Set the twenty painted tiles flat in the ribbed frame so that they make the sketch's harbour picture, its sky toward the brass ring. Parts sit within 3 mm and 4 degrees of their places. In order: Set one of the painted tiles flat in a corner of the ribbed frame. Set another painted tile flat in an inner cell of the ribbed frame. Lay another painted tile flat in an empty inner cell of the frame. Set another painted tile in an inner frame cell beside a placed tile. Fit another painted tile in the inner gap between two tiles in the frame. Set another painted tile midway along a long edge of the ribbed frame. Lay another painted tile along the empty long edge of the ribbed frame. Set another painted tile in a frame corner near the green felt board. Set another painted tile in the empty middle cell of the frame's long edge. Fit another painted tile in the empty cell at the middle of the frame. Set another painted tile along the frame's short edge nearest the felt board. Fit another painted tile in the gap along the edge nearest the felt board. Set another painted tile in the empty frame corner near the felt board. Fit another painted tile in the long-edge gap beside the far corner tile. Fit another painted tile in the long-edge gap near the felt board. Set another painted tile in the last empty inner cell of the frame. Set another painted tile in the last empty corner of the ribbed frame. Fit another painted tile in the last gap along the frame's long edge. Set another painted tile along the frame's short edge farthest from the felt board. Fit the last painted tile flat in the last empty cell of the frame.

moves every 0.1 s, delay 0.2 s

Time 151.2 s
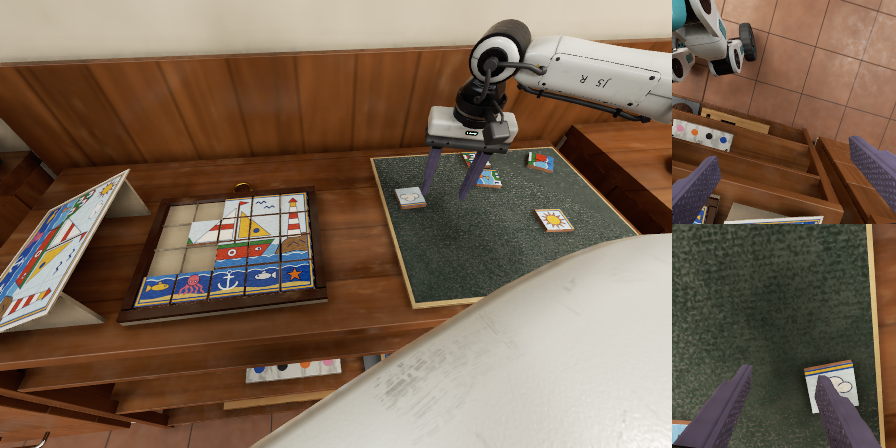C550 R558602360502600506402501521063e613535309 L396548232500600500414500450128e382514166 E470550

R556500529502506499500
R556500528502506499500
R555500529502506500500
R555500529502507500500
R556502529502507499500
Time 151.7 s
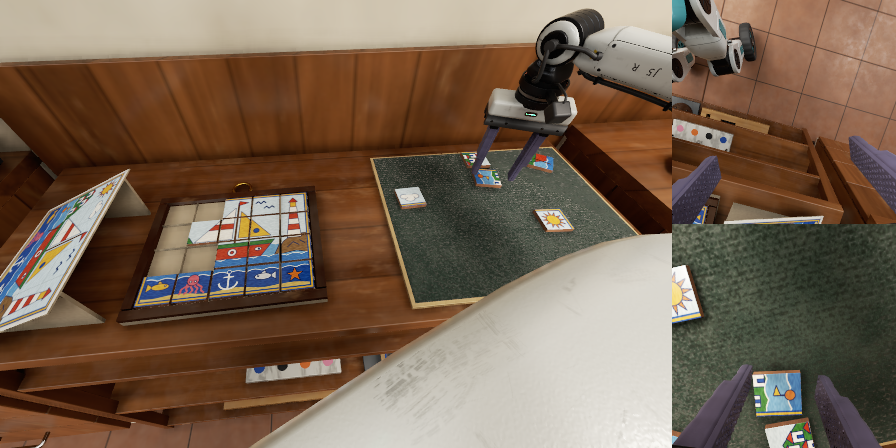C550 R589602375503600508405501532063e618534302 L396548232500600500414500450128e382514166 E470550

R555506529502506499500
R552508529502505499500
R546509525502505499500e482500521 Le500500501
R537509520502504499500
R523505514502503499500
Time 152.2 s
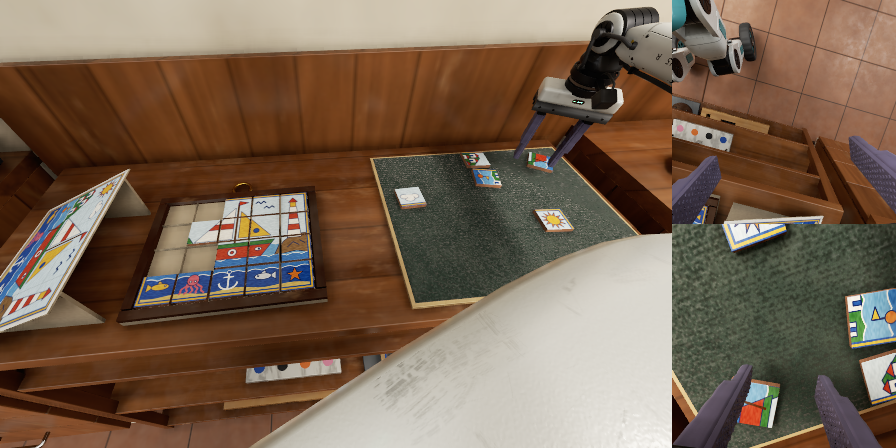C550 R618605390504599510409499542063e614535307 L396548232500600500414500450128e382514166 E470550

R510504507
R503501504
hold
hold
hold
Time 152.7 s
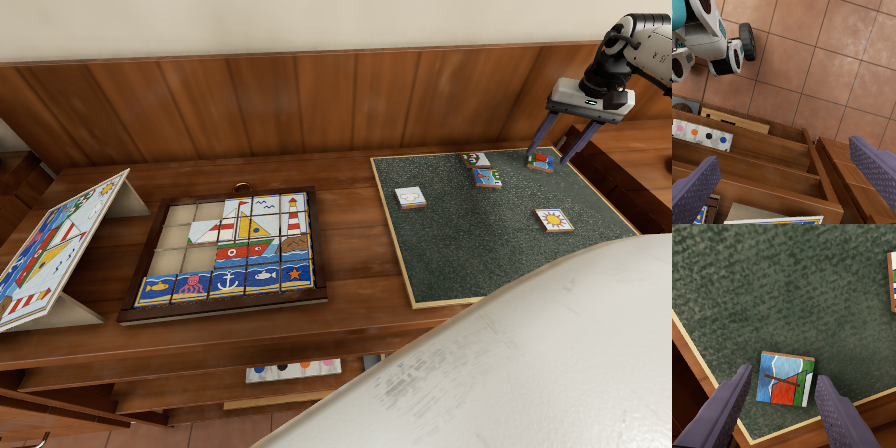C550 R628607395505599511411499546063e607536314 L396548232500600500414500450128e382514166 E470550

R500505501
R499509501499500499500
R499510501
R499509501500499500500
R499506500
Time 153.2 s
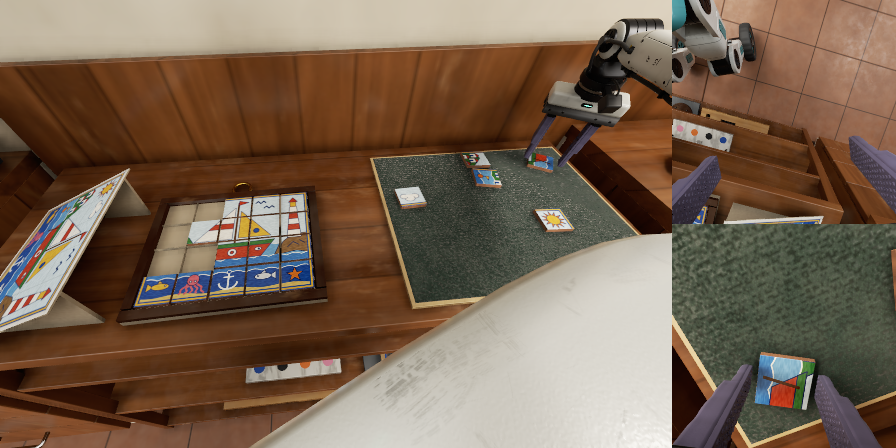C550 R627609396506599511411501546063e607536315 L396548232500600500414500450128e382514166 E470550

R500502500500500500460
R500501500500500500460
R500500500500500500460
hold
R500500500500500500460
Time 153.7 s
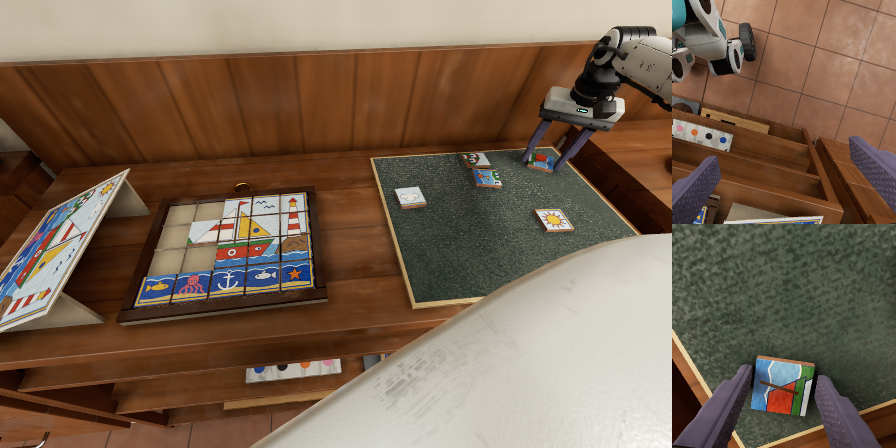C550 R627611396506599511411500545063e606537316 L396548232500600500414500450128e382514166 E470550

R500500500500500500490
R500499500500500500490
R500497500500500500490
R499493500
R497488499500501500500
R492484497
R479485492500503500500
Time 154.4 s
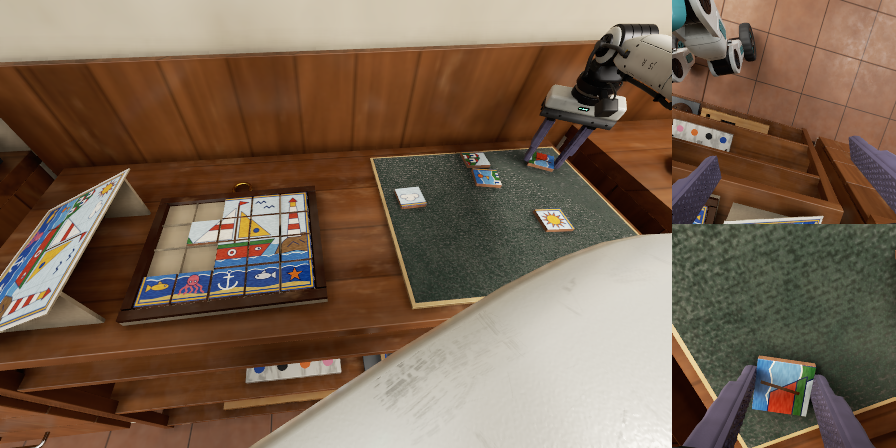C550 R627610396506599511411500545055e606537315 L396548232500600500414500450128e382514166 E470550

R465488487500505500500
R453493482499507501500
R444497480499508501500
R439500478499508501500
R438501477499509501500
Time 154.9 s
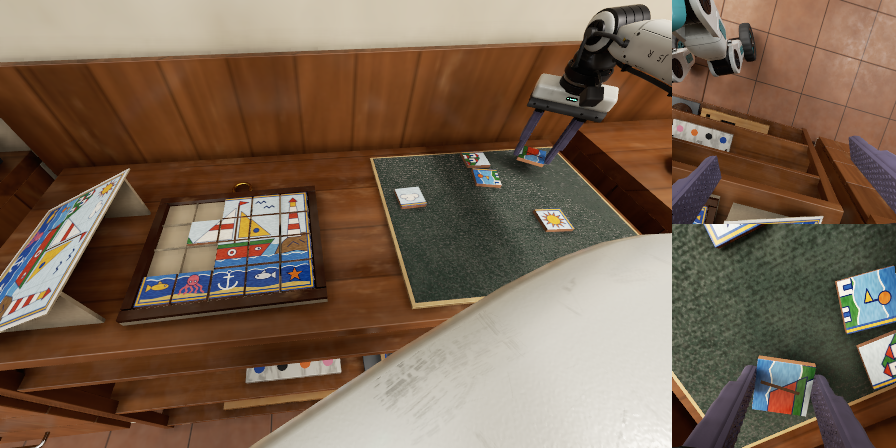C550 R616604391507599511414501550055e613535308 L396548232500600500414500450128e382514166 E470550

R438501477499509502500
R438500477499509502500
R438500477499509501500
R438501477499508501500e485499517
R438501477499508501500e481498520
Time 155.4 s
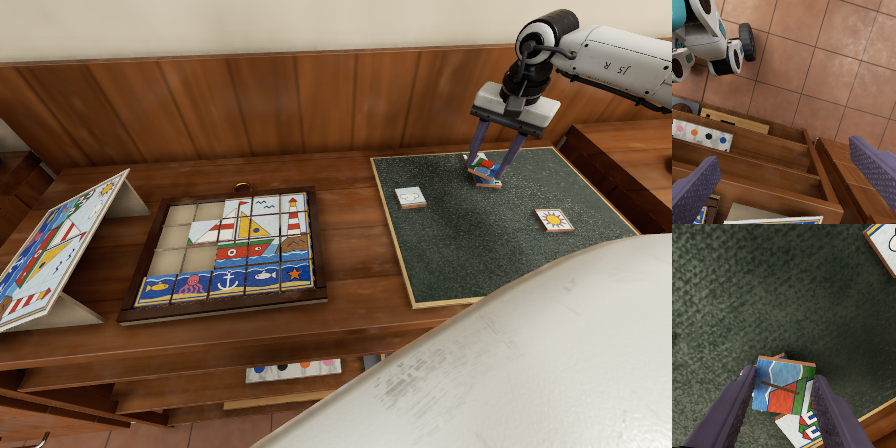C550 R580603378508599509424500565055e614535308 L396548232500600500414500450128e382514166 E470550

R438500478499509501500e477499523
R439500478499509501500e472500525
R439500478499509500500
R439500477500509500500
R439500477500509501500
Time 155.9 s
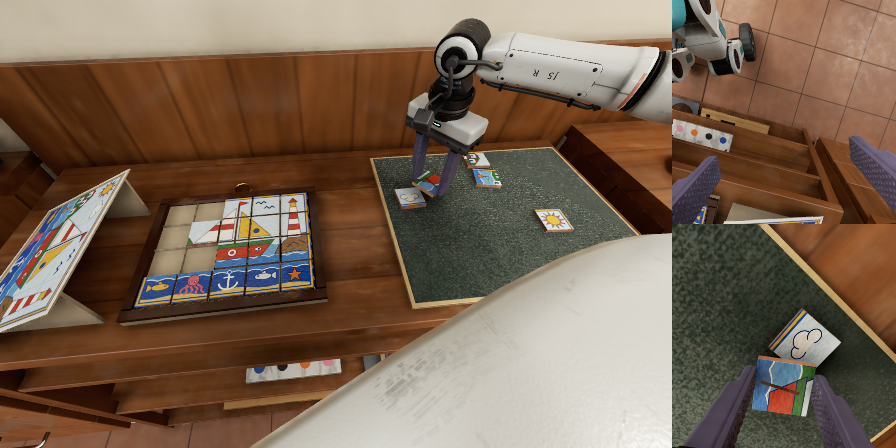C550 R546603366509599507436500577055e603535319 L396548232500600500414500450128e382514166 E470550

R440500478500509501500
R440500478500509501500
R439500478500509500500e448499517
R439500478500509500500e446499513
R439499478500509501500e444499509
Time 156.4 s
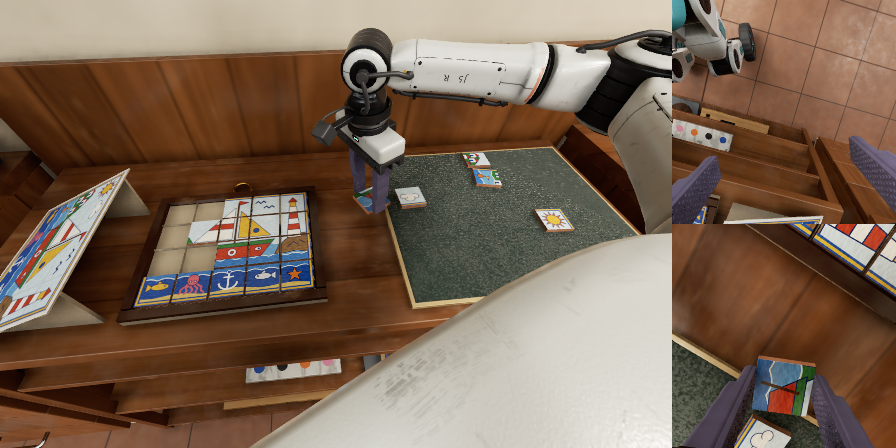C550 R517603354510599505448501586055e579536331 L396547232500600500414500450128e382514166 E470550

R440500477500509501500
R440500478500509500500
R439499478501508500500
R439500478501508501500
R439501478501508501500
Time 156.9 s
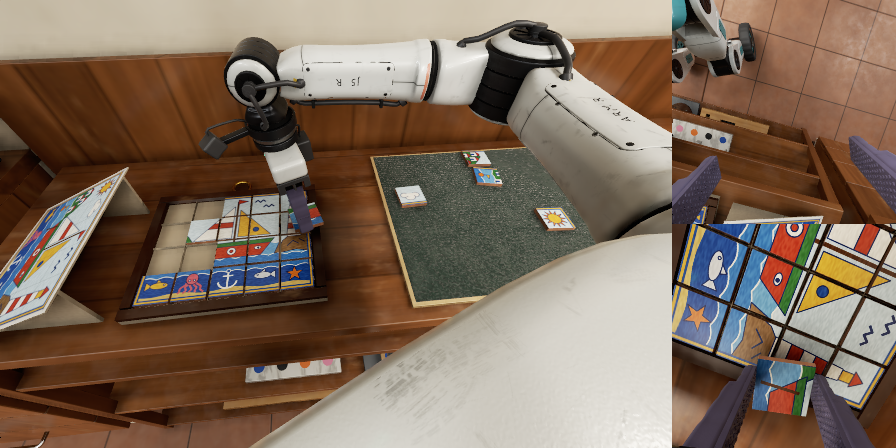C550 R480602341512599503466501594055e547535335 L396547232500600500414500450128e382513166 E470550

R440503478500509501500
R442505479500508501500
R449506482501507501500
R459506485501506500500
R474504491
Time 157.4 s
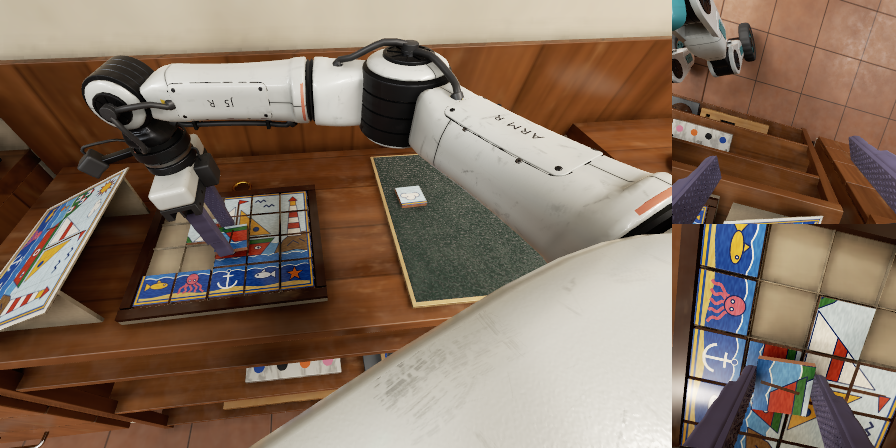C550 R447604329512599501481502598055e514536323 L396547232500600500414500450128e382513166 E470550

R487502497501501501500
R496501501
hold
R500500501
R500500500
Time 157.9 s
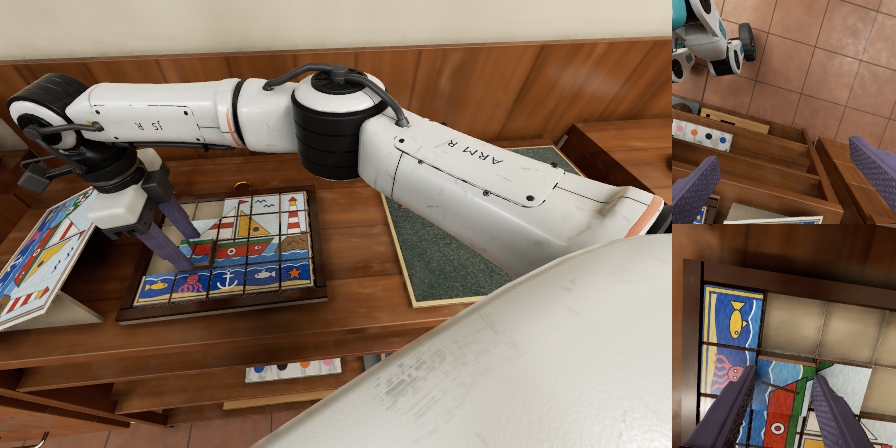C550 R435605324512599501487500599055e501536313 L396547232500600500414500450128e382513166 E470550

hold
R500502500
R500505500
R500506500
R500506500
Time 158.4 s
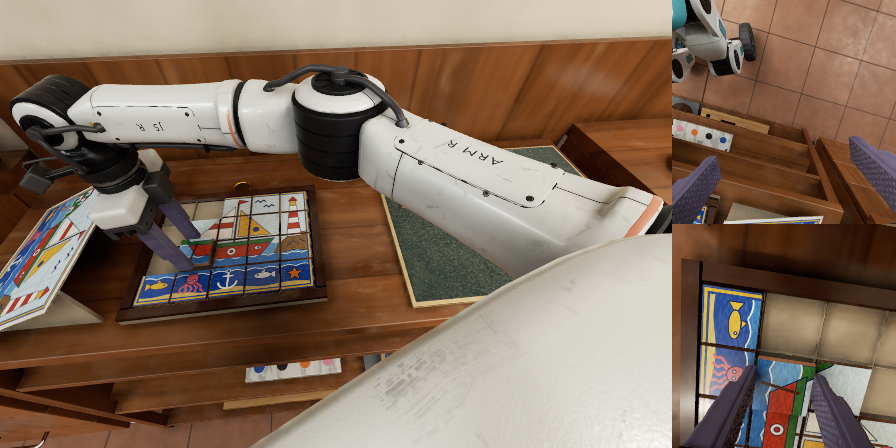C550 R434606324512599501487500599055e501537313 L396547232500600500414500450128e382513166 E470550

hold
R500501500500500500510
R500500500500500500508
hold
hold
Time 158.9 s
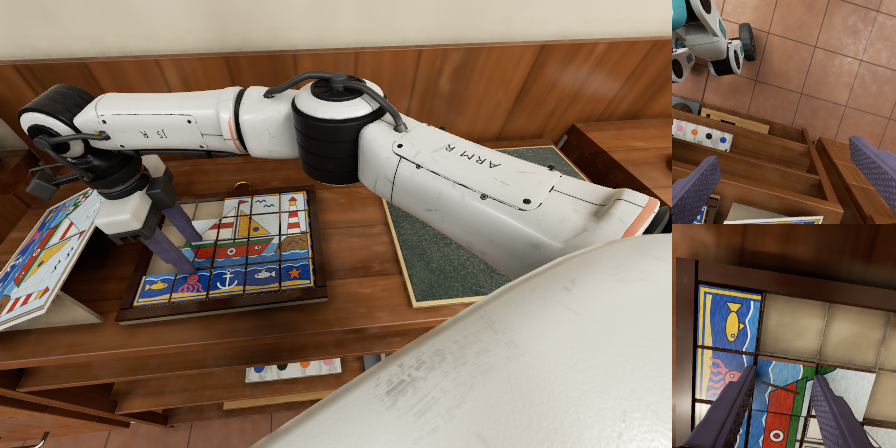C550 R435608324512599501487500599055e501538313 L396547232500600500414500450128e382513166 E470550

hold
R500497500
R502494501
R510490502
R521487503
R537487505500501501500
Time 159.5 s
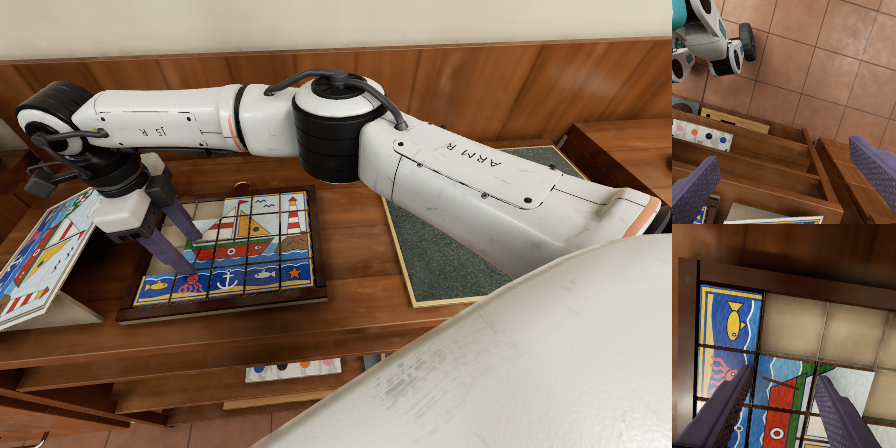C550 R435607324512599501487500599063e501537314 L396547232500600500414500450128e382513166 E470550

R550490507
R558494508499501501500
R562498508499501501500
R563500508
R563500508499501500500
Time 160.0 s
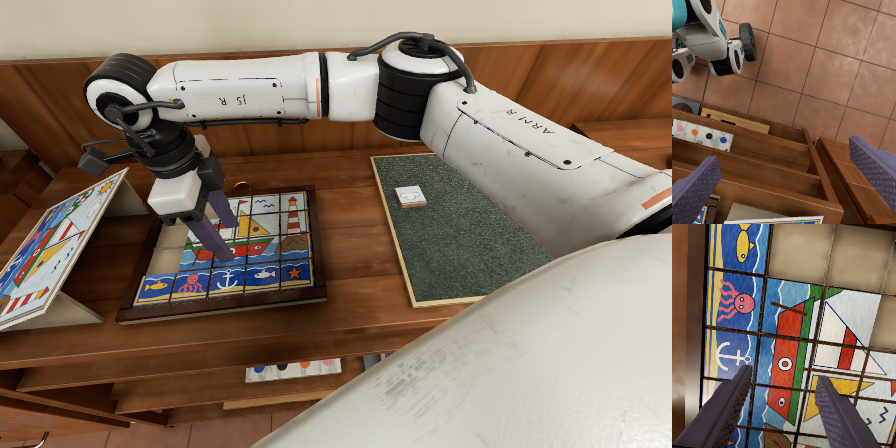C550 R456601327510599502488499599063e524535329 L396547232500600500414500450128e382514166 E470550

R563500508499501500500
R564501508499501500500
R564501508499501500500
R564501509499501500500
R563501509499501501500
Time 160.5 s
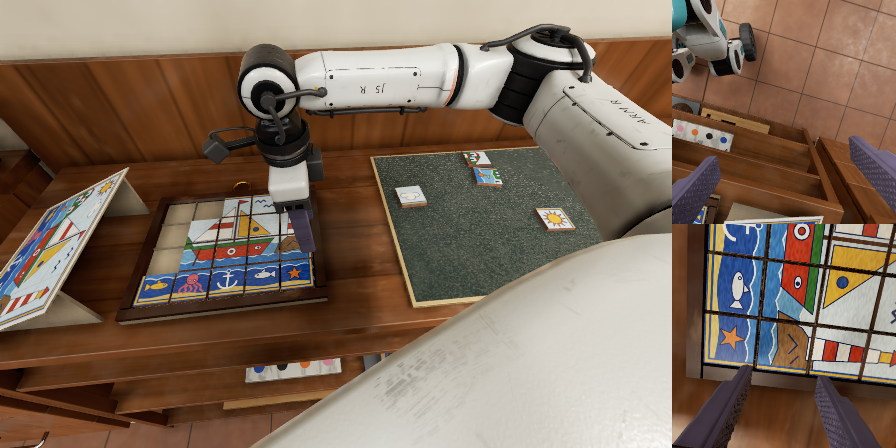C550 R487601331508600502490499599063e560535335 L396547232500600500414500450128e382514166 E470550

R563500509
R563500508499501500500
R563500508500501500500e555495465
R563500509500501500500
R563501509499501500500
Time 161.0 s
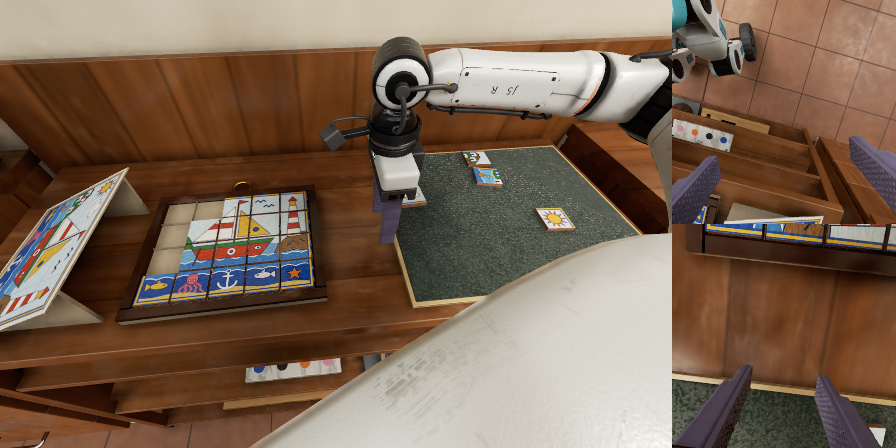C550 R525601336505600501492500600063e595536324 L396547232500600500414500450128e382514166 E470550

R563501508499501500500
R563500508500501501500
R563500508500501501500
R563500509500501500500
R562500509500501500500e518499464
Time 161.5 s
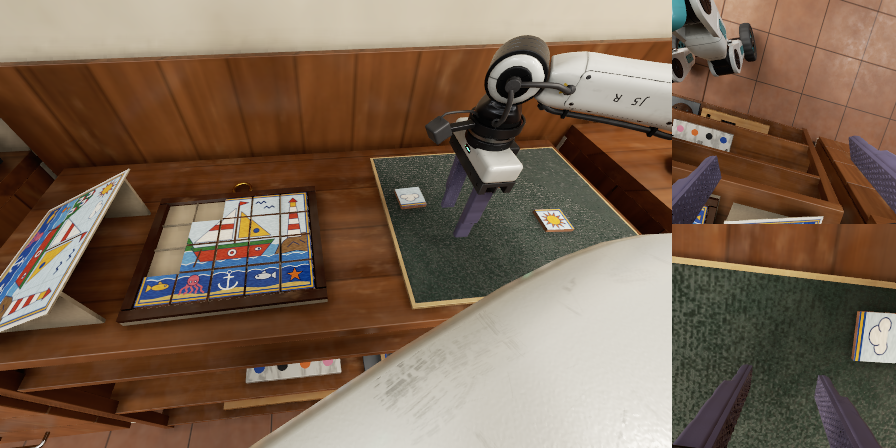C550 R556602341503600500493500600063e620534299 L396548232500600500414500450128e382514166 E470550

R562502509500501501500e513500467
R562505509500501501500e509499474
R560508508500501500500e507499478
R552509507e504500486
R542509506500501500500e502500492
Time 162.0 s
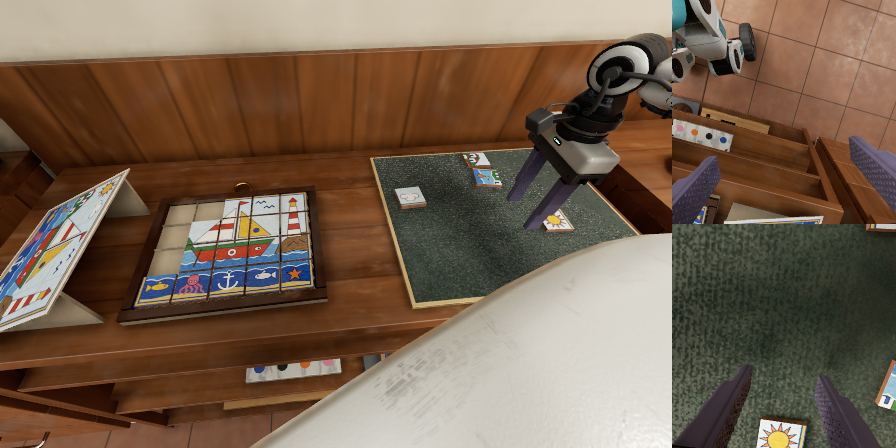C550 R594603346500600500495500600063e629533280 L396547232500600500414500450128e382514166 E470550

R527506504
R513504502
R504501501
R501500500
hold
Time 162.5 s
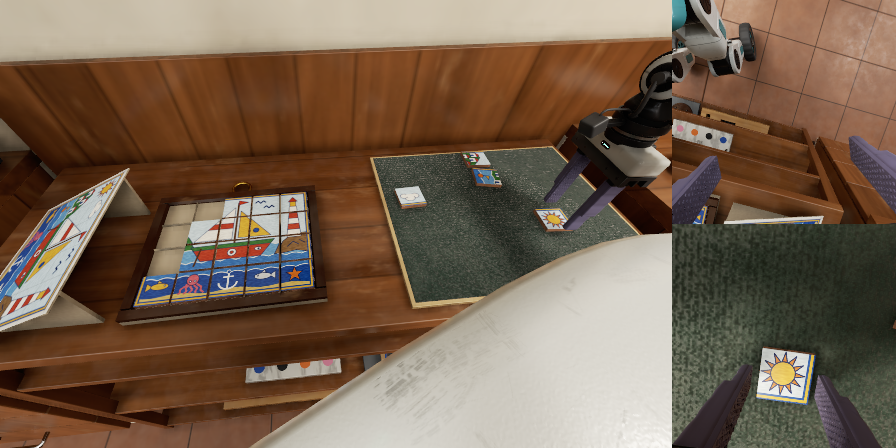C550 R613607348499600499497501600063e630532276 L396547232500600500414500450128e382514166 E470550

hold
R500504501
R499508501501499500500
R499510501
R500509501
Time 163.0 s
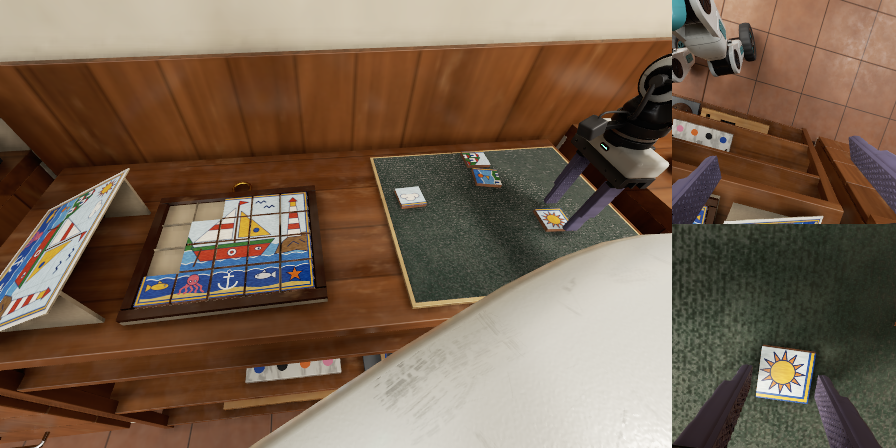C550 R613608349500600500497500600063e630532276 L396547232500600500414500450128e382514166 E470550

R500506500
R500502500500500500460
R500500500500500500460
R500500500500500500460
hold
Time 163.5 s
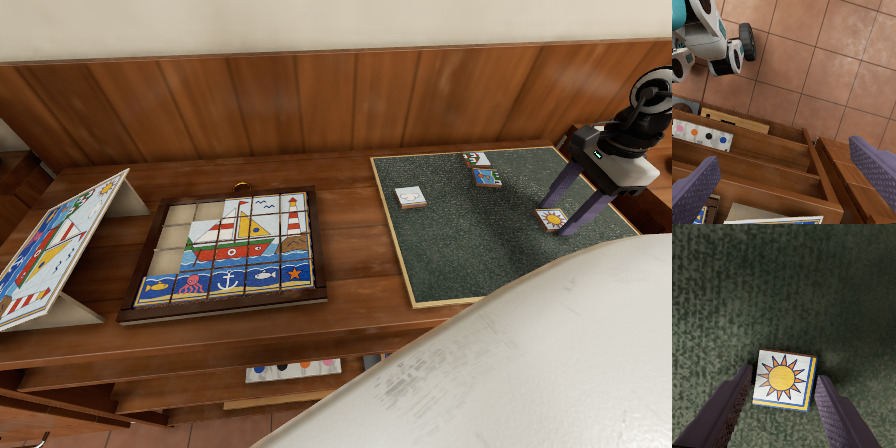C550 R613611349500600500496500600063e630532276 L396547232500600500414500450128e382514166 E470550

R500500500500500500460
R500500500500500500490
R500499500500500500490
R500495500500500500490
R499489500
R496481501
R491475502500498500500
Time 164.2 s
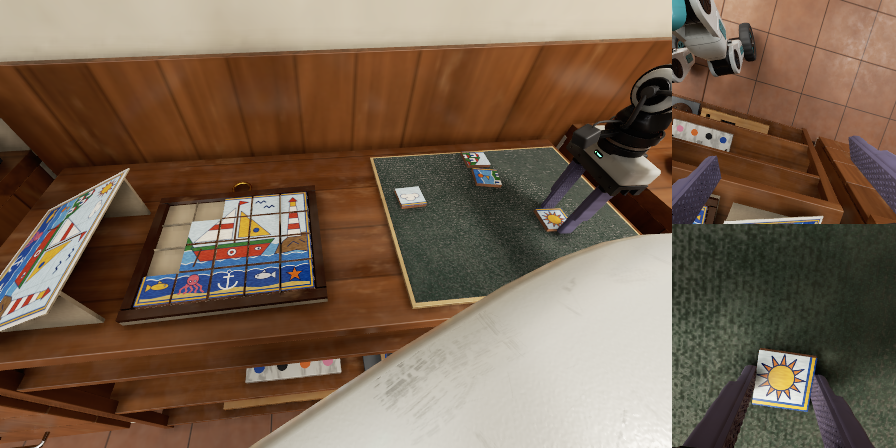C550 R613610349500600500496500600055e630532276 L396547232500600500414500450128e382514166 E470550

R478474504500494500500
R463476506500490500500
R449484508500487500500
R440492510499485500500
R436497511499483500500
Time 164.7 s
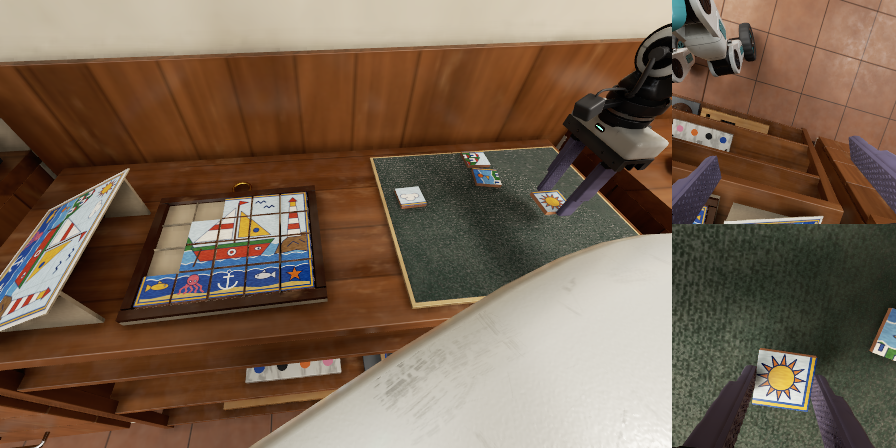C550 R604598351500600501487499599055e629532279 L396547232500600500414500450128e382514166 E470550

R435500511500483500500
R435500510500483501500
R435500511500483501500
R435500511501484501500e467501542 Le500500499
R435500511501484500500
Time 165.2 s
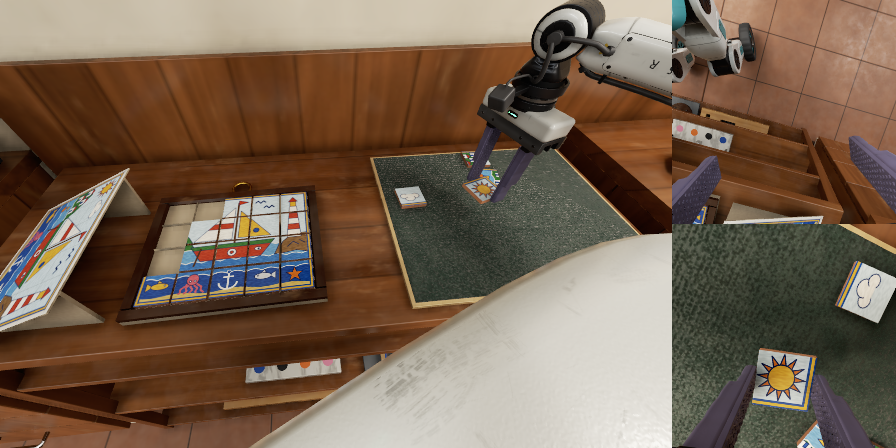C550 R569596356501600500458500591055e619534301 L396547232500600500414500450128e382514166 E470550

R435499511501483500500
R435500511500483501500
R435500511500483501500
R435500511500483501500
R435500511501483501500
